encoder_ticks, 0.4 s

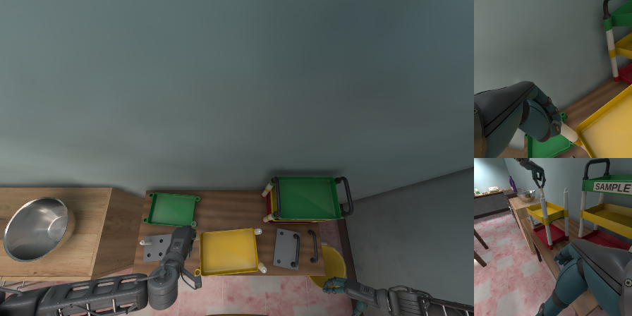R joints 0 79 -94 88 7 37 51, -22 -381 214, -50 36 -78, 69 71 -11, 96, tips 15 -12 123, 21 106 124, 4 106 125, -13 107 122. L joints 2 60 -83 135 -31 -74 95, 199 166 313, 2 -2 -100, -100 0 -2, 3, tips 15 -36 124, 24 -55 126, 7 -54 124, -10 -42 57. Torso joints 660. Base. Head 0 69. Camera 216 0 1078, 36 0 -93, 0 -100 0
2045,2947,979,3051,2128,2470,2624,96,15,-12,123,21,106,124,4,106,125,-13,107,122,2072,2733,1109,3581,1699,1212,3132,3,15,-36,124,24,-55,126,7,-54,124,-10,-42,57,660,0,0,2048,2049,2830

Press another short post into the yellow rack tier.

2044,2946,979,3050,2129,2471,2622,96,15,-12,123,21,106,124,4,106,125,-13,107,122,2081,2724,1087,3531,1682,1240,3166,0,16,-45,121,23,-50,124,6,-52,123,-11,-43,56,660,0,0,2048,2047,2830
